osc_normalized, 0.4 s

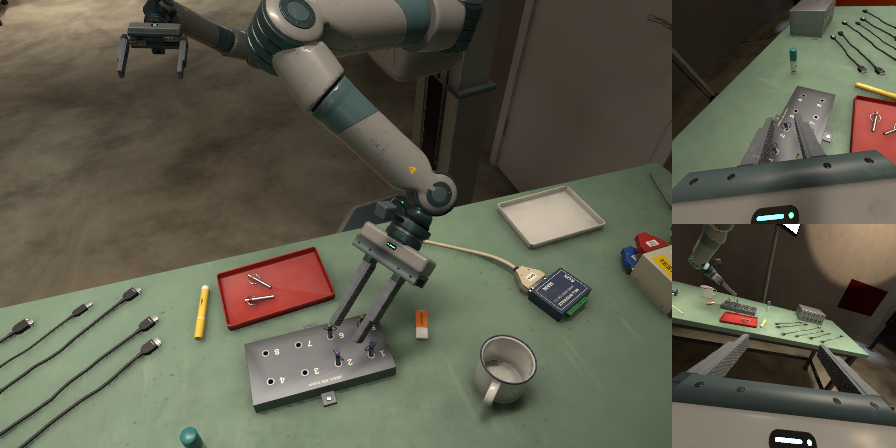R 696 -107 248, 25 94 -22, 96 -23 13, 128. L 491 680 113, 71 33 -62, 42 -91 0, 38. Camera 637 1089 786, -22 -67 -71, -93 36 -5

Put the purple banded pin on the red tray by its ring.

[0.000, 0.000, 0.000, 0.000, 0.000, 0.000, -1.00, 0.055, 0.028, -0.130, 0.000, 0.000, 0.000, 0.40]
